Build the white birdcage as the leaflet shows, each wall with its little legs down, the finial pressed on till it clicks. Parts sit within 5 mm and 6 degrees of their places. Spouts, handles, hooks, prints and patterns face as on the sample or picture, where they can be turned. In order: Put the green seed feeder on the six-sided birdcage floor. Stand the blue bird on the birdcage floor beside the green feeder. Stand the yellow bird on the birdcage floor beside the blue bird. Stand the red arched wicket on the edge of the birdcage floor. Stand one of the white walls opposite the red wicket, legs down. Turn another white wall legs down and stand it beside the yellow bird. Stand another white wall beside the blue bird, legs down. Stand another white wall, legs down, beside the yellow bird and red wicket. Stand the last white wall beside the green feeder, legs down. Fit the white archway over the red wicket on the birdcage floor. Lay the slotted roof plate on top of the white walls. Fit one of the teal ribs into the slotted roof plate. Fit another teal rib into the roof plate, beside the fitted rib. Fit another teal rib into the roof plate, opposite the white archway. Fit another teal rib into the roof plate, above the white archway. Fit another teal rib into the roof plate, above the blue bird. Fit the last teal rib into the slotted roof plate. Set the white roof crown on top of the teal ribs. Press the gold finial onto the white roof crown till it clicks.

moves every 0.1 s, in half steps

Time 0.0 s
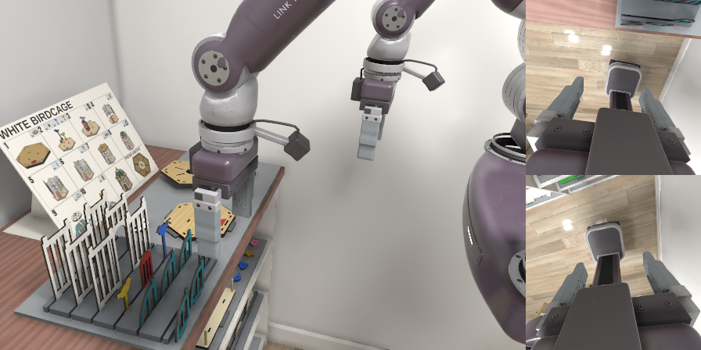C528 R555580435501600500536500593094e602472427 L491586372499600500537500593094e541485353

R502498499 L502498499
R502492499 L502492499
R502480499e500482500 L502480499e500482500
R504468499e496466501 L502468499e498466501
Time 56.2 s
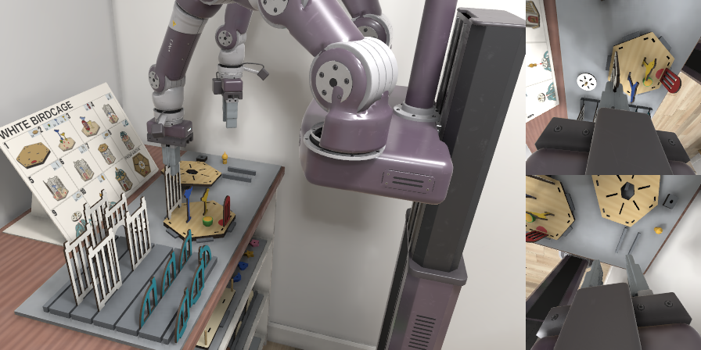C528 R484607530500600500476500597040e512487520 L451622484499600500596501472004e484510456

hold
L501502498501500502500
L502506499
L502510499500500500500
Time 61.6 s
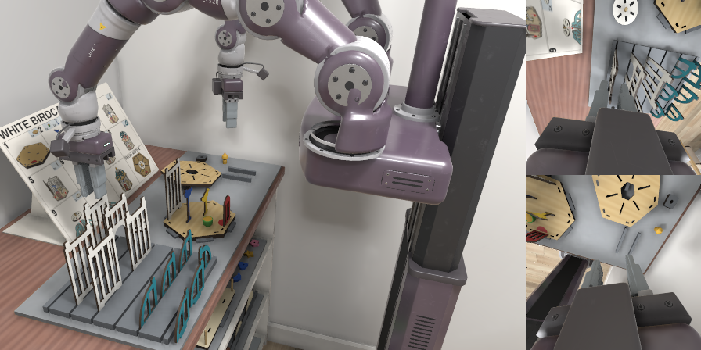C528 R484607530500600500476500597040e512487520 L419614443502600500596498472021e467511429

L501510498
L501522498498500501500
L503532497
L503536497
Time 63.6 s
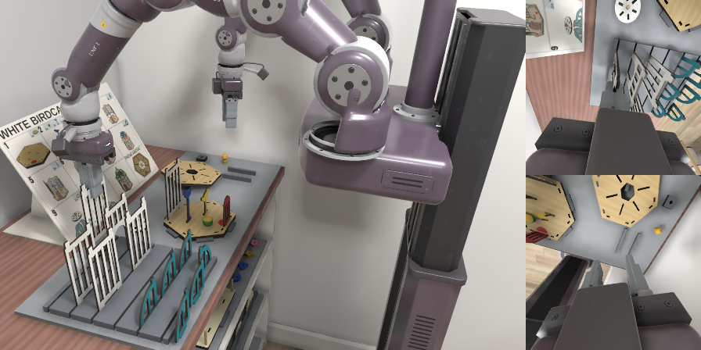C528 R484607530499600500475499597040e512486520 L418612442499600499596500472004e468510429

R490482493506496515500 L502404499501500504500
R480472487509494525500 L502402499
R474464482510494530500 L504404499501500504500
R472460483511492532500 L518420499506502513500
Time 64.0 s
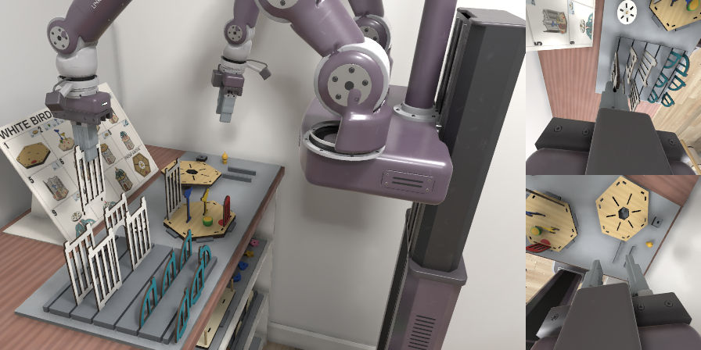C528 R479601527480598507472488595040e517482515 L419591442495600500596505472004e475496427

R472460483510492535500 L536440502508504523500
R472460483510492535500 L549468503510504528500
R474458482510492535500 L557488503510504530500e561446487
R472458481509492533500e528490482 L555498503511504532500e554456491
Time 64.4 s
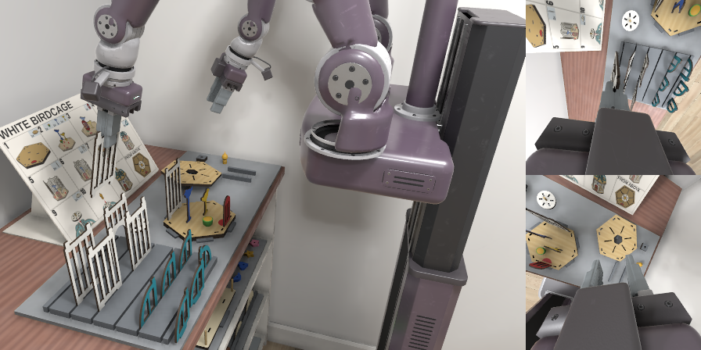C528 R473592524455588512472473592040e524477511 L430585443473596508591529470004e489482424

R472462481507492533500 L551498503511504532500
R478468481500484531500 L551498503511504532500
R486474481495476526500 L551498503511506532500
R495486481489472520500 L548498508514508529500
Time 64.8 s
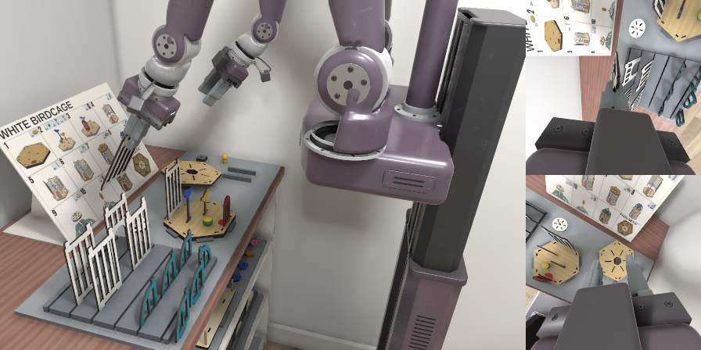C528 R468586519436577504466467588040e528476510 L441586443451585518580552470004e500476423

R499494480485468514500 L545496514521510523500
R501498481485466513500 L537498521528512513500
R505500482484466511500 L527500524532516502500
R505502482484468511500 L522500525533518493500
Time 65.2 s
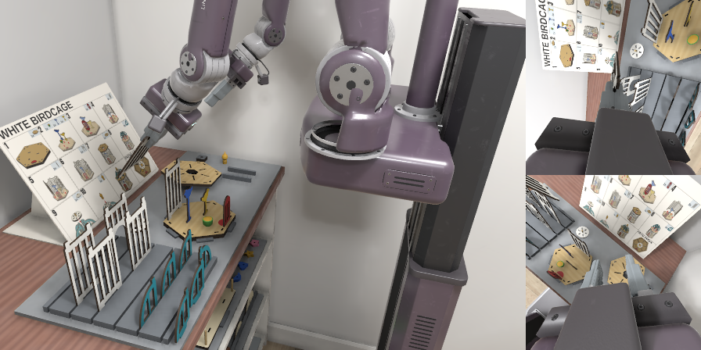C528 R468585515431569478447474581040e526478518 L448585448448575540573564475004e501477420

R507502481484468511500 L517498524532518489500
R507500481485466513500 L515498523532518489500
R510498483485466514500 L517498522532516487500
R510498483485468514500 L516498520530516488500
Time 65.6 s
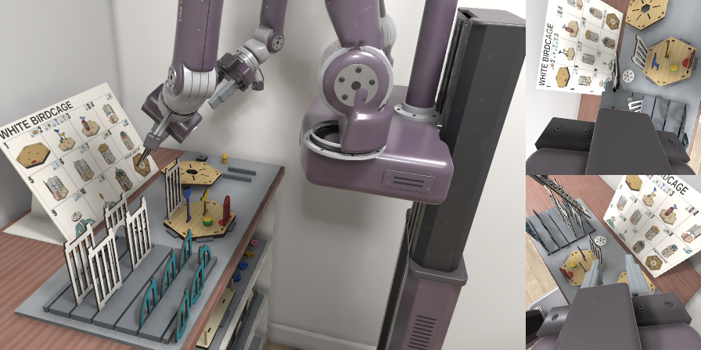C528 R469586511434559454431477569040e523484528 L452585454461568563576562481004e493479415

R510498483483470515500 L514498521530518488500
R509498481483470515500 L514496521530518488500
R508498483484470517500 L516496520530518488500
R510496483484470519500 L516496519529518486500
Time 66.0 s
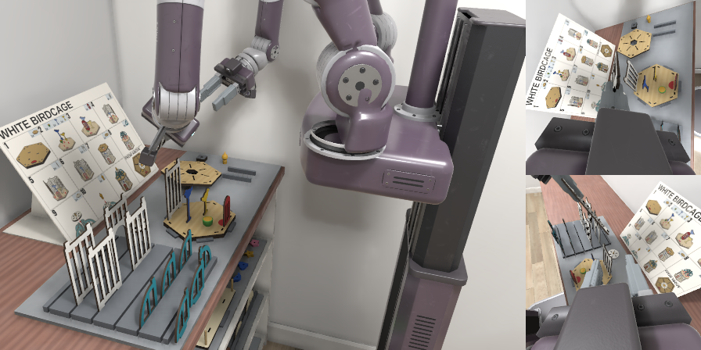C528 R471585508441544433420475554040e519491536 L455585459477554581580558483004e485485411

R510496483483472519494 L517496518529520486500
R510496485482472517500 L518496520529520486500
R510496485482472517495 L517496518527518486500
R510496485481474520500 L517494518527520486500
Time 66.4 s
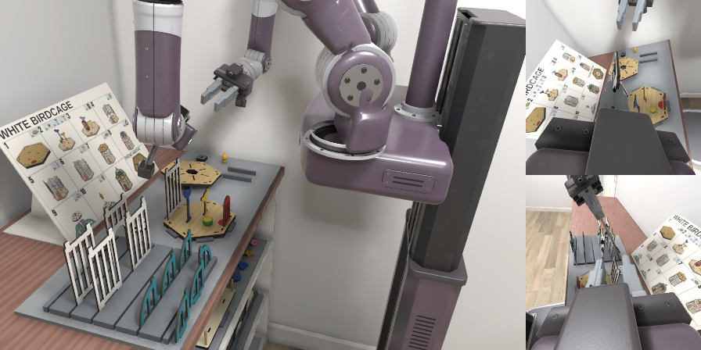C528 R473584504452526416414470540029e514501542 L459584463496538593583552483004e476494409

R512496484481474522495 L519494517527520486500
R513496486481474522500 L519494517527520486500
R513496486481476520496 L519494516527520484500
R511496489484478517500 L519494516527520484500
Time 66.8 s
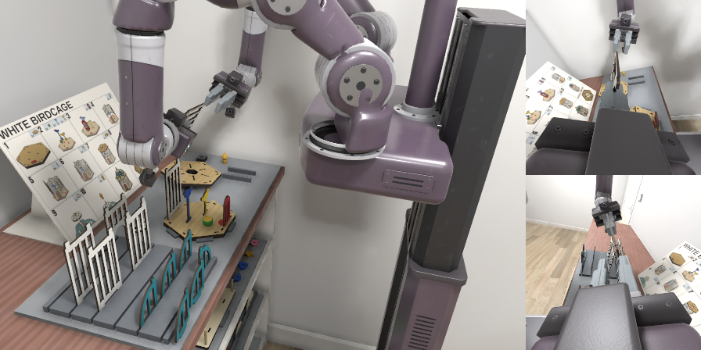C528 R475584502466506406412461529020e509512546 L463583467514517597586546479004e469505410

R509496489487482514500 L519494516525520487500
R506498492492490508500 L516494512523518487500
R503498497 L513496509518514489500
L509496504510508493500
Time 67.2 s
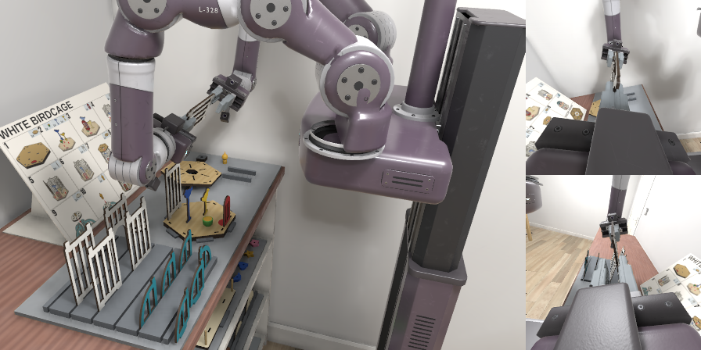C528 R476584501473500404413458525020e507517546 L465582470527501596587542475004e465515412

hold
L502498499
hold
hold
R500496492 L502498499501500502500
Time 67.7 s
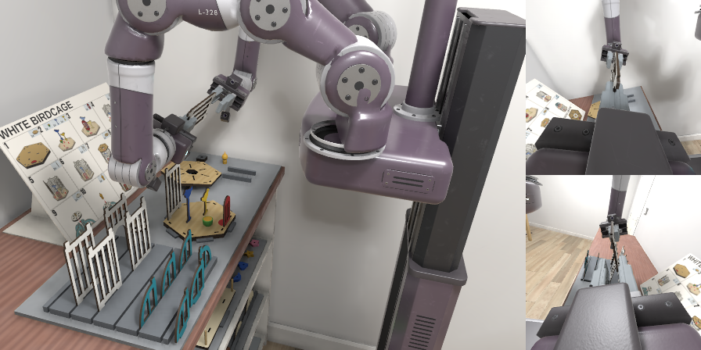C528 R476584501472500404413458525020e507517546 L465582470528500596587541475004e464516413

R497494482499500498500
R493494473497500497500
R490494465497502497500
R492494463
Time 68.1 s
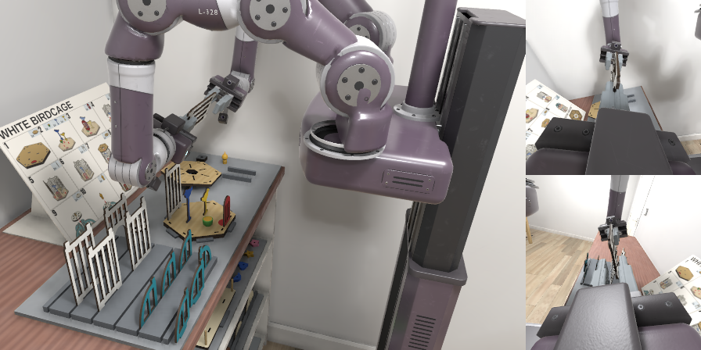C528 R474583495472500404412460526020e505516542 L465582470528500596587542475004e464516413

R492496465
R494498471
R496498478
hold
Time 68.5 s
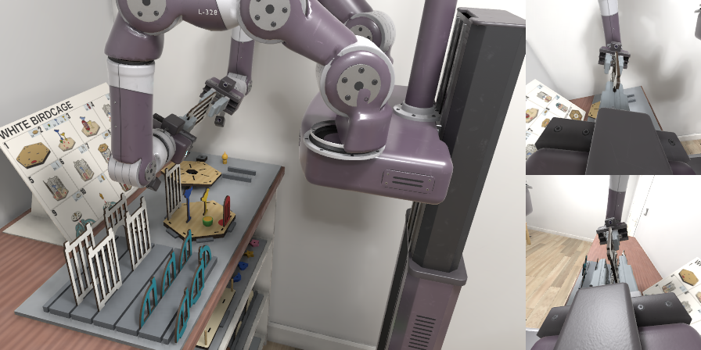C528 R472582489472500404412460526020e502516537 L465582470528500596587542475004e464516413

R501498498
R502500499500500500480
hold
R502498499
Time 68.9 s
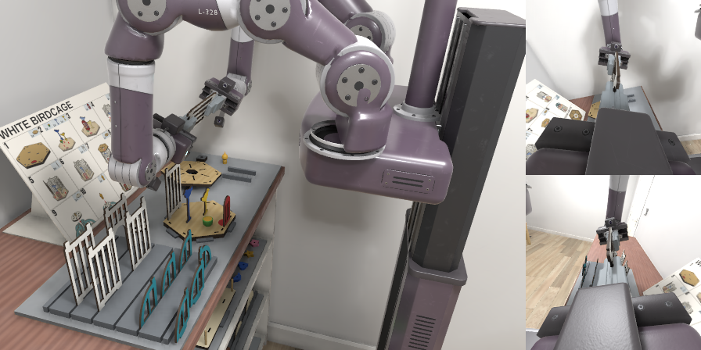C528 R472583489472500404412460526003e502516537 L465582470528500596587542475004e464516413

hold
hold
hold
L502498499500500500517
hold
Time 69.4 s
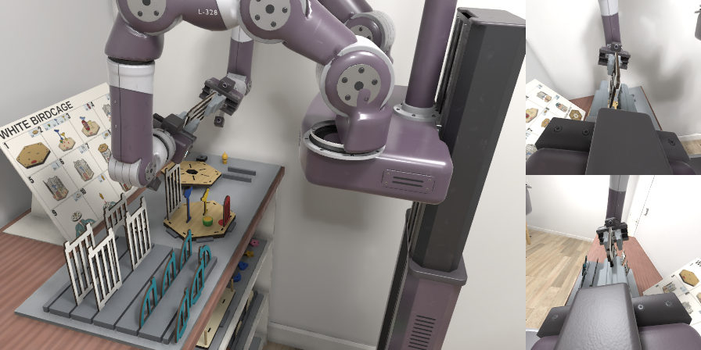C528 R472582489472500404412460526003e502516537 L465582470528500596587542475021e464516413

hold
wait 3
R507498510 L499500488
R511498524 L494500472501498502500
R513498540503502497500 L488498458497496503500
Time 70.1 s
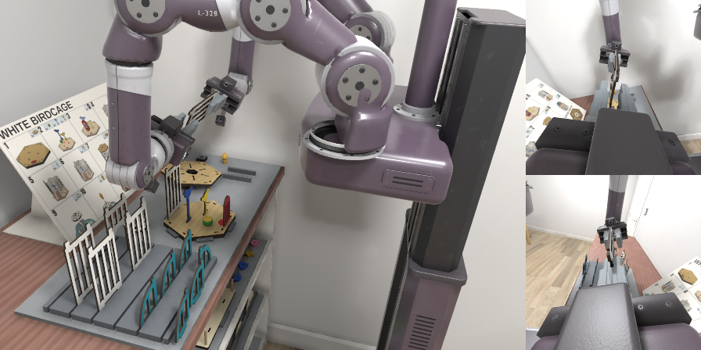C528 R473582491472500404412460526003e503516539 L464582467527500596587542476021e464516410

R512500551504506493500 L484498450491494507500
R507500542508516485500 L485502461485488514500
R499502527514522477500 L488504478478484519500
R495502518515526473500 L488502487475482522500
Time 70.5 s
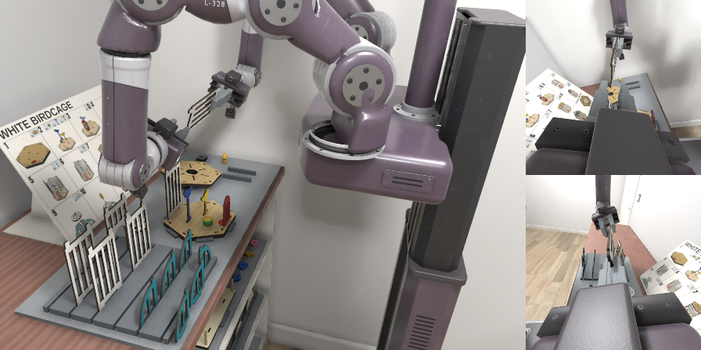C528 R474583500462510408411468533003e509510544 L461583459518512598585548478021e467510403

R494502516515526473500 L487502489475480522500
R494502514515526473500 L487504491473480522500
R492502515515528473500 L487504489473482522500
R494502516514530475500 L489504489472482520500
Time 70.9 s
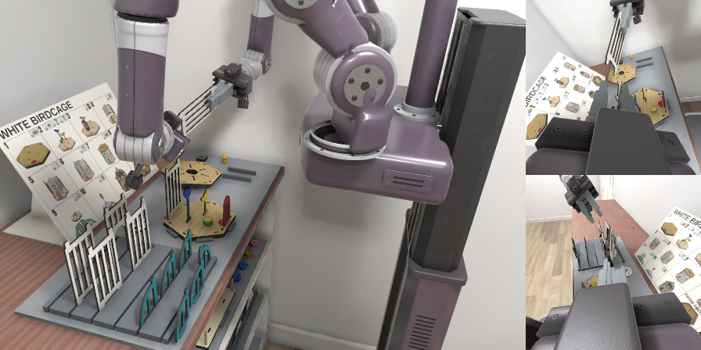C528 R472584504448529420415482549003e514500541 L457584457500533594579558480021e474498403

R494502516514530477500 L489502489470482521500
R494500516513530478500 L489502489470484521500
R496500516513532478500 L488502487470484521500
R496502516513534478500 L486500485470484521500
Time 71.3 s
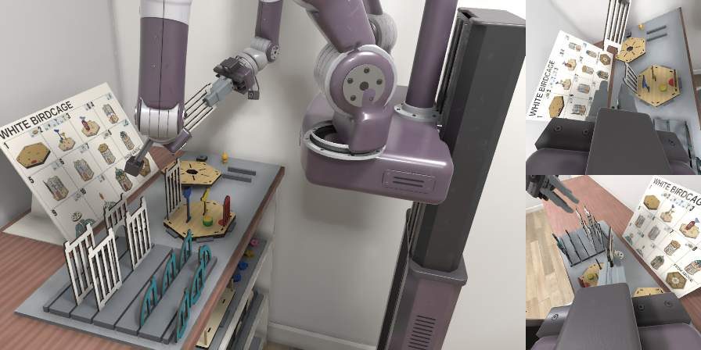C528 R470585507438547437426491567003e519490535 L454585454481551584572565477021e482489406

R495500518511534480500 L487500485470486519500
R495498518509534481500 L489502484467486517500
R497500518510536483500 L488500487467486517500
R497500518510536485500 L488500487467486517500
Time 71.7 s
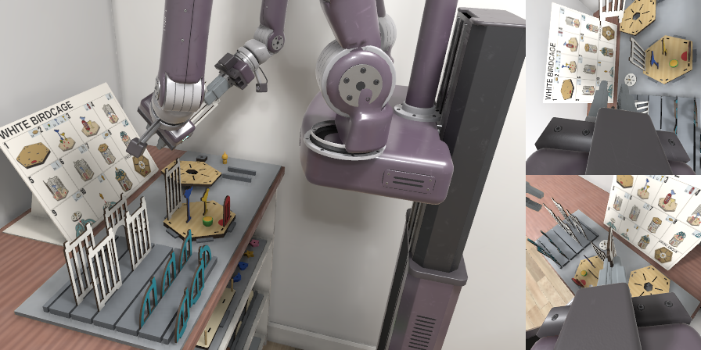C528 R469585511432561459445495583003e523483527 L451585451464566567566568468021e491482411

R497498518510536485500 L487500485467486517500
R497498518511538487500 L489498482466486518500
R497498519511538489500 L488498480465486516500
R499496519511538489500 L486500479466486512500
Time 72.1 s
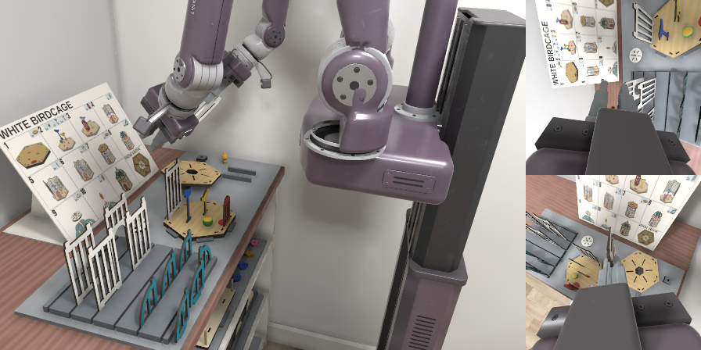C528 R468585516431570484470492595003e526478517 L448586447450574544561567458021e500478417

R498496517511538487500 L482504474467486507500
R497496513512538484500 L475510463466484499500
R497496503511532480500 L469516455470480490500
R496496485503516472500 L464524446480480479500
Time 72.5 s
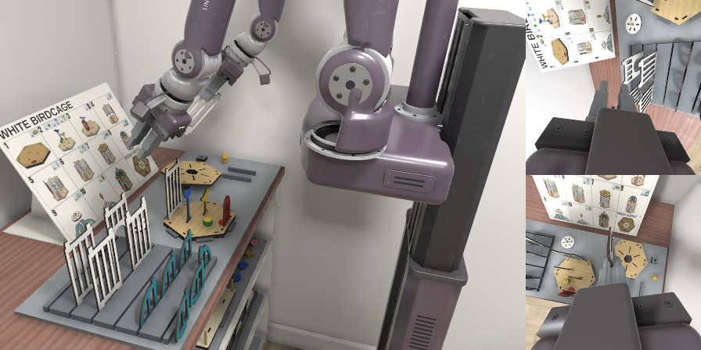C528 R467585519439579509495485599003e528475508 L443588440447582519567555450021e503479420

R494494472495502468500 L459532441488480470500
R493494467495494466500e500494492 L453532436491480467500e428518489
R494494464494490464500e502500493 L455532434493480467500e423522484
R496494464496488464500 L456534431495480466500
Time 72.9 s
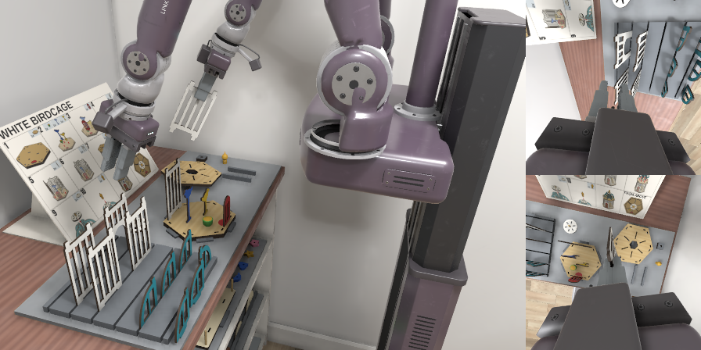C528 R466584512461592505489491599003e528474505 L433595427467594506585532458021e490483418

R499492461499488465500 L458532433494482464500
R500490463499490465500 L461532436494484464500
R499496465496490464500 L464534444495484466500
R498518469497492468500 L471546456497486474500
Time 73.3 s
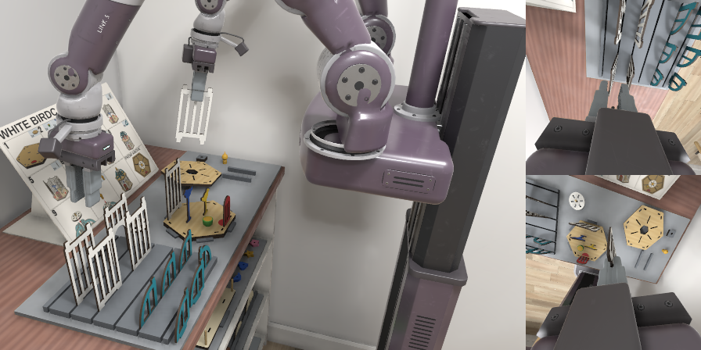C528 R465583504487599501479496598003e521476502 L425603414494600501595506468021e475495412

R497540476499494475500 L481554468497490482500
R501562487500496485500 L491546484497496490500
R503576497 L499530496
R504580501 L504514501
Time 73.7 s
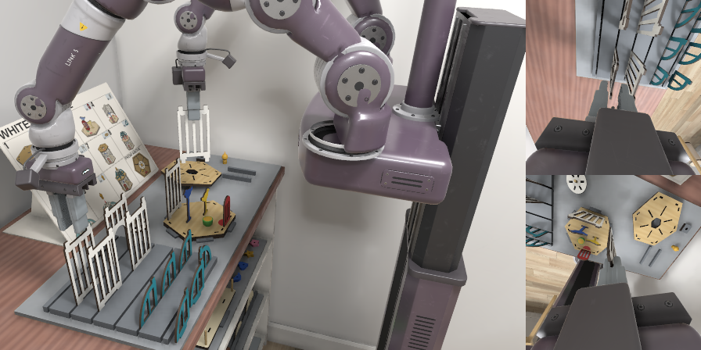C528 R464596500501600501476500597003e510485500 L421613409503600499596497472021e468506410

R505580503499500502500
R503580503
R501576502
R503558495
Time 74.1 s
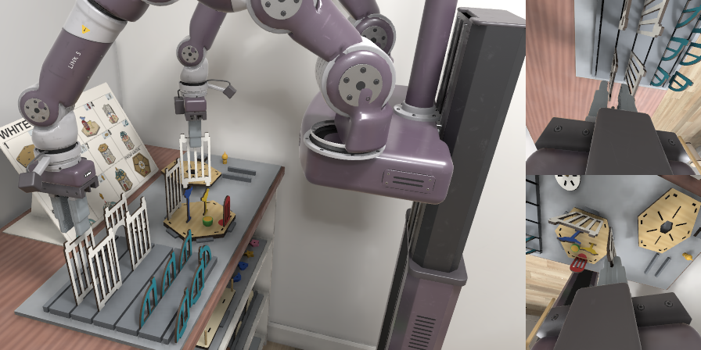C528 R464613500501600500476500597003e501497501 L422614410503600499596497472021e468506410

R505538488
R506520486
R507510488
R506502492
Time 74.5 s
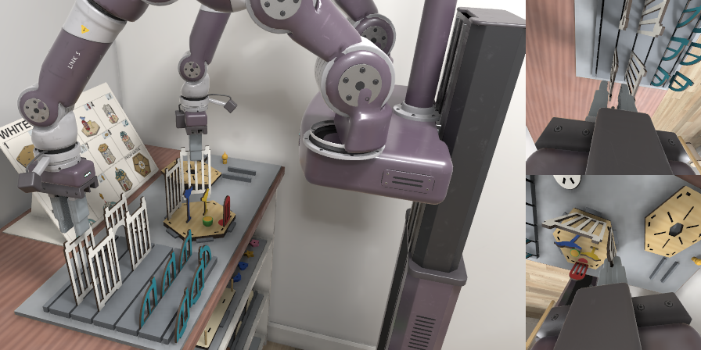C528 R465619498500600500476500597003e499501499 L421613410502600499596497472021e468506410

hold
hold
hold
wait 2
R503498503
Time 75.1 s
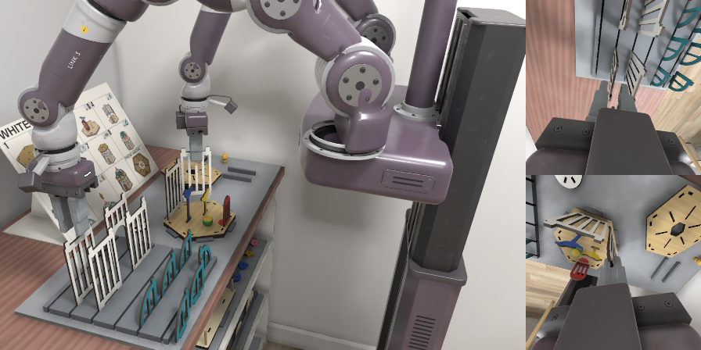C528 R465620497500600500476500597003e499501498 L421614410503600499596497472021e468506410

hold
hold
hold
R500502500
R499506498500498500500
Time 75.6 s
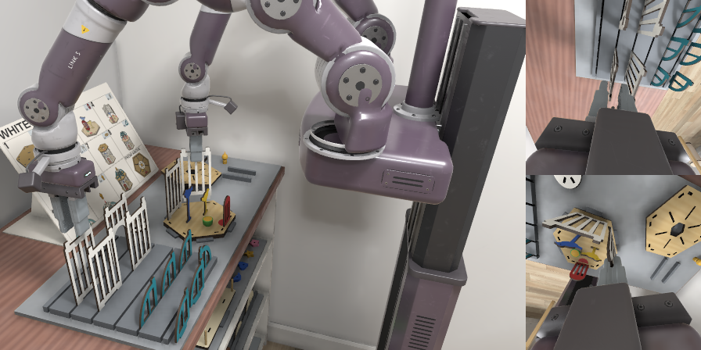C528 R465620497500600500476500597003e499501499 L421614410503600499596497472021e468506410

R501506496
R503504495
R503504497
R504504499
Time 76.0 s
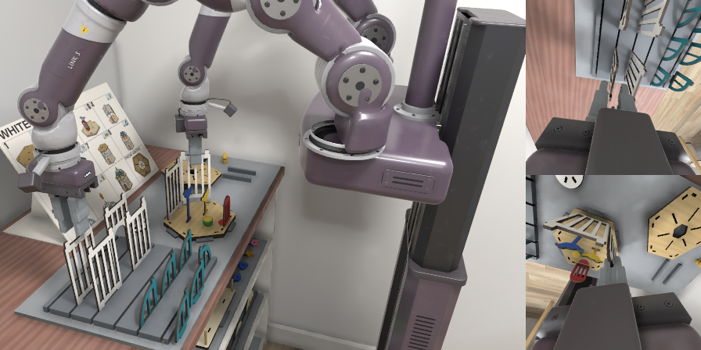C528 R465621496500600500475500597003e498502498 L421614410503600499596497472021e468506410

R502504499
R502504501
R502506501
R502506501
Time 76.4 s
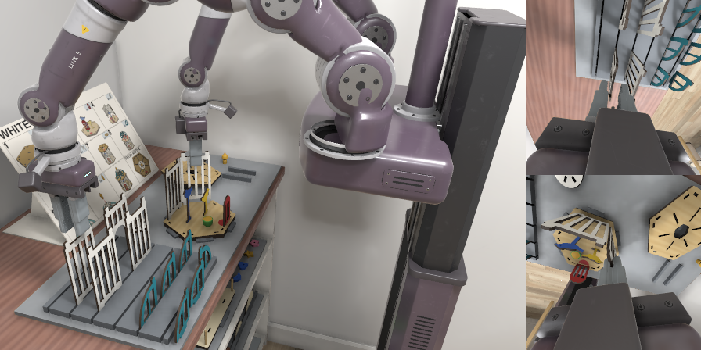C528 R465622496500600500475500597003e498503498 L422613410502600499596497472021e468506410

hold
hold
hold
R502500501
hold
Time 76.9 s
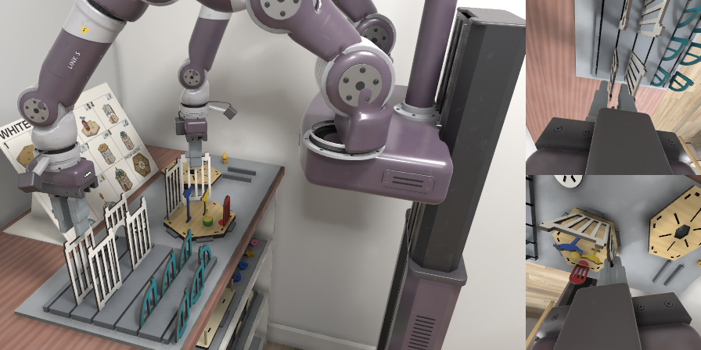C528 R465623496500600500475500597003e498504498 L421614410503600499596497472021e468506410

R502506501
R502512501
R502516501
R502516501
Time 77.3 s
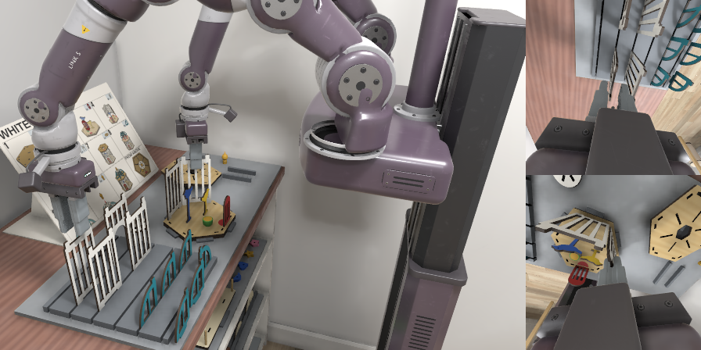C528 R465625496500600500475500597003e497505498 L422613410503600499596497472021e468506410

hold
hold
R502506501
R502502501
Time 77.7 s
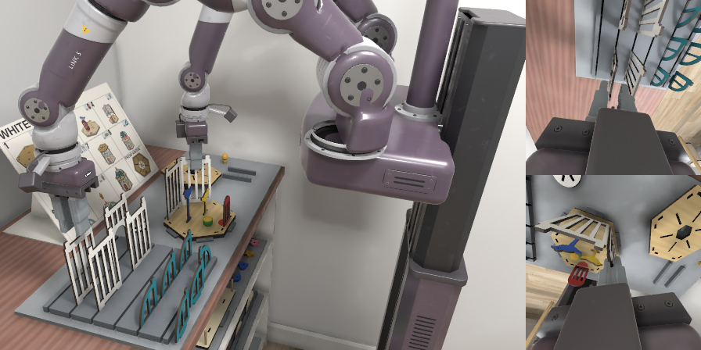C528 R465625496500600500475500597003e497505498 L422614409503600499596497472021e468506410

R502500501
hold
hold
R502500499500500500517
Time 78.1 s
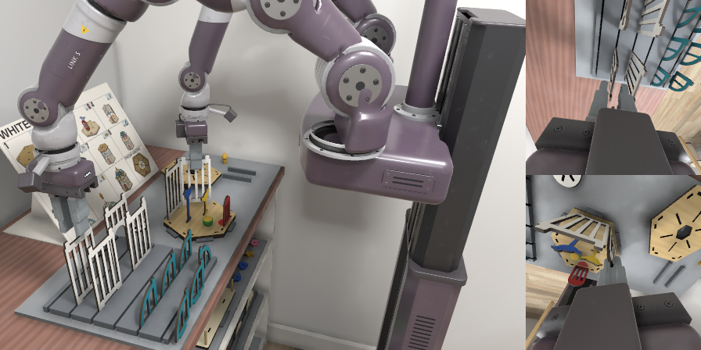C528 R465625496500600500475500597003e497505498 L421614410503600499596497472021e468506410

hold
hold
hold
hold
hold
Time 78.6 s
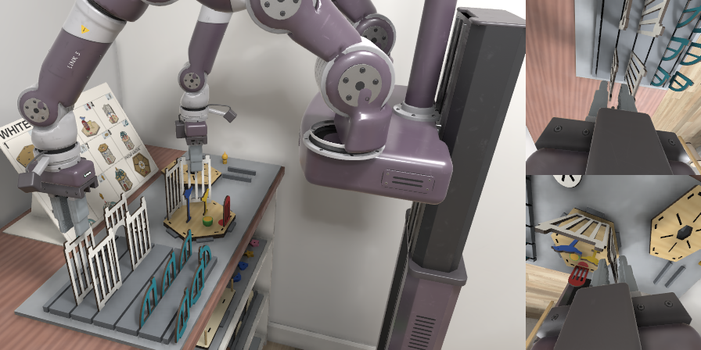C528 R465625496500600500475500597020e497505498 L421614410503600499596497472021e468506410

R502488501 L502508501
R502472501 L503522503
R503450503 L505532503
R505432505 L504536501
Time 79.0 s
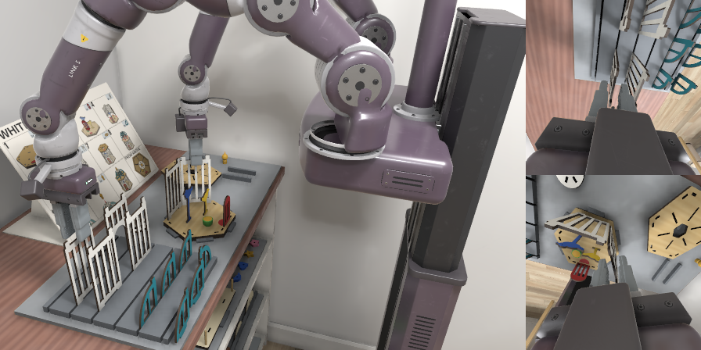C528 R465619496500600500475500597020e499500498 L422618410503600499596497472021e466509410

R513424515 L504532501
R522430533 L504524501501500502480
R535452559 L502512501
R547478580
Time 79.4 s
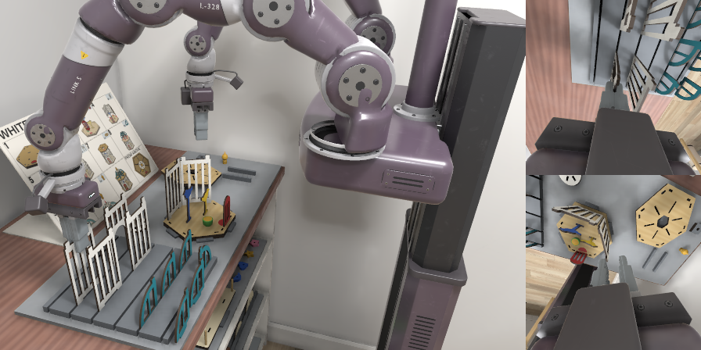C528 R469605503499600500475500597020e508489503 L422623410502600500596498472004e465513410

R552498589
R552508589
R548512582
R545512571502502499500 L504502501
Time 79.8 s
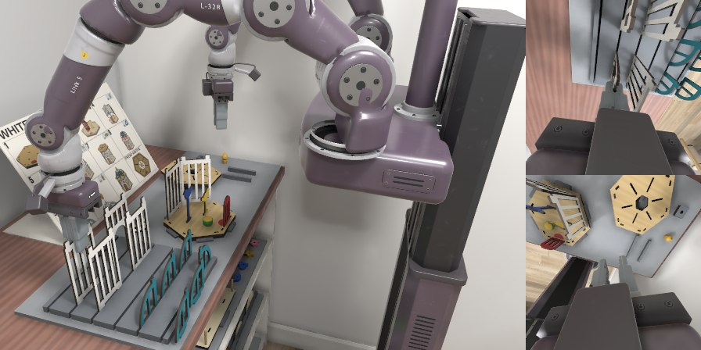C528 R480606522500600499475501597020e512487514 L421623410502600499596498472004e465513410

R531508552
R521504531
R511502516
hold
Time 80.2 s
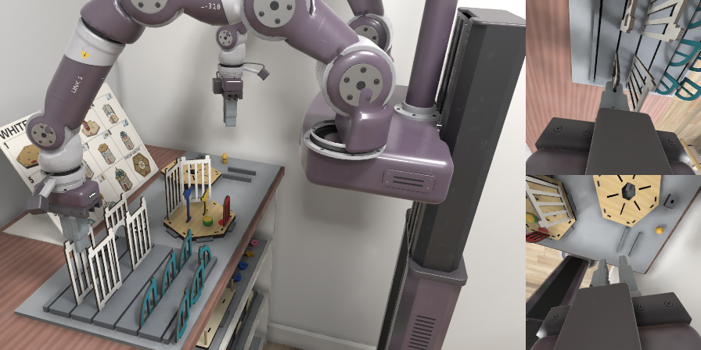C528 R484607530500600500476500597020e514487519 L422623410502600499596498472004e465513410

hold
hold
hold
L504490501
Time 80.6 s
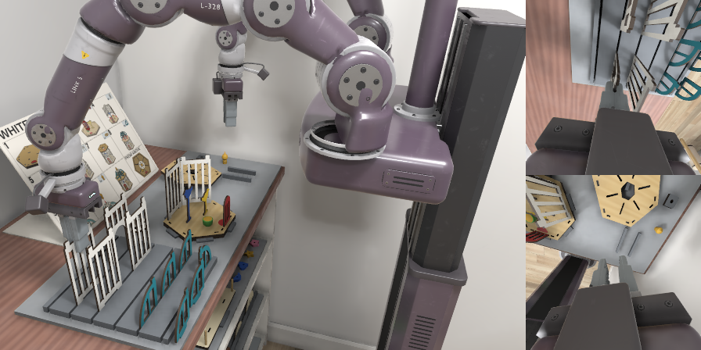C528 R484607530500600500476500597020e514488519 L422623410502600499596498472004e465513410

L502476501
L502450499
L502428499501500502500
L502416499499500502500
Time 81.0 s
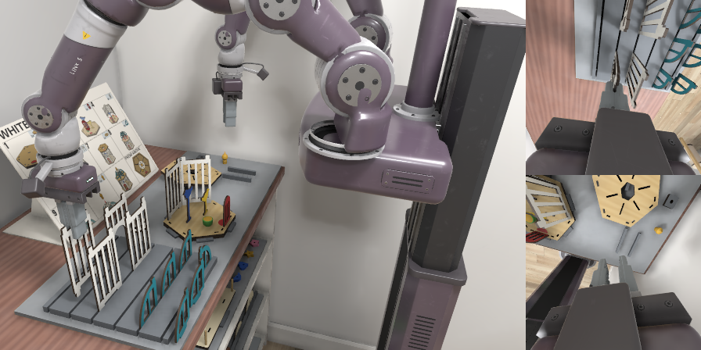C528 R484607530500600500476500597020e514487519 L422614410501600499596499472004e468505410

L502412499499500502500
L501410502501500502500
L501410502501500502500
L504412507501498502500
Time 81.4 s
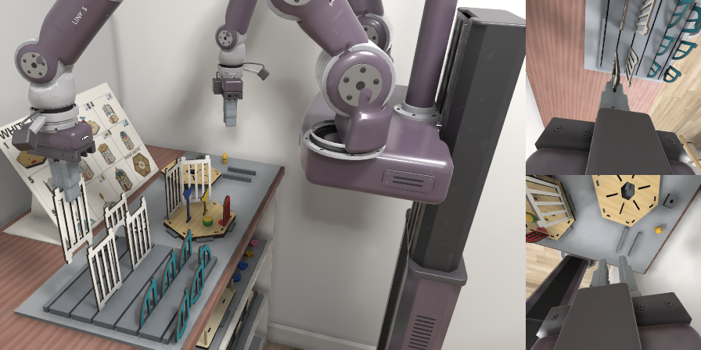C528 R484607530500600500476500597020e514488519 L422595410498600499596501472004e476493410

L509416516501492502500
L523430539500478500500
L538448562500466500500
L547472578500456500500
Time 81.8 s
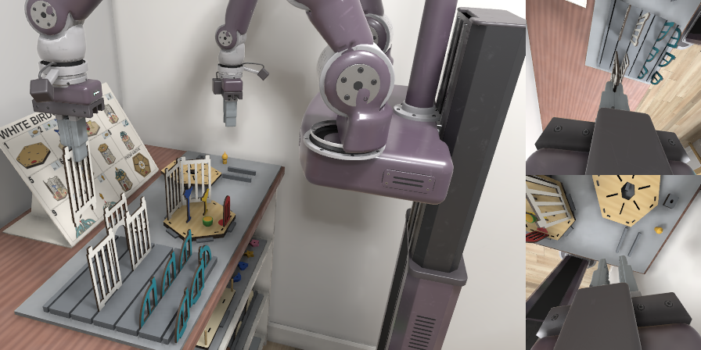C528 R484607530500600500476500597020e514488519 L426580418497600499599503488004e484483414

L551492587501450498500
L555504593501450498500
L555506593501450498500
L554506591504448499500
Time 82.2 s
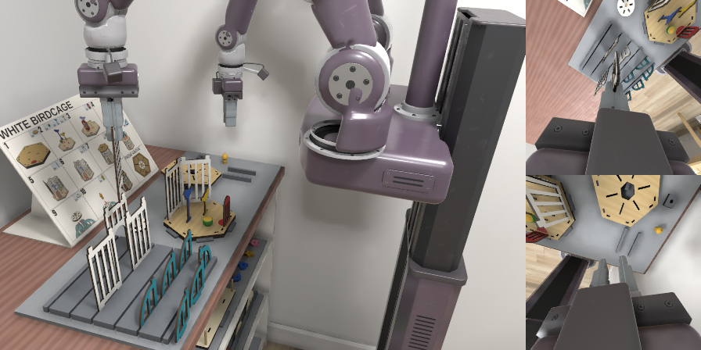C528 R484607530500600500476500597020e514488519 L437580438498600498597502525004e490480424

L556508590504448499500
L556514590503450497500
L551524586501452498500
L539542566502462499500
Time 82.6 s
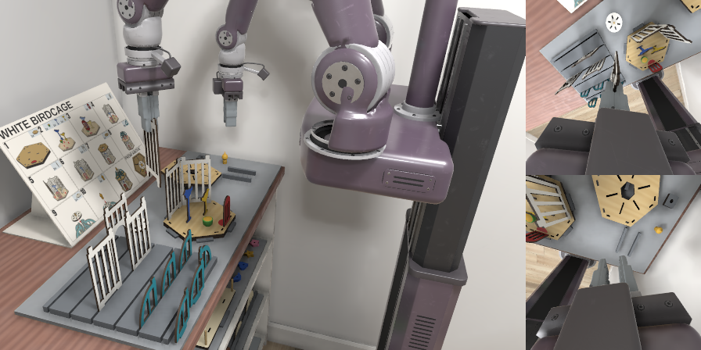C528 R484607530500600500476500597020e514488519 L448583457500600499581501559004e494480433

L529558546502474499500
L518570526502484499500
L509576510
L504578501
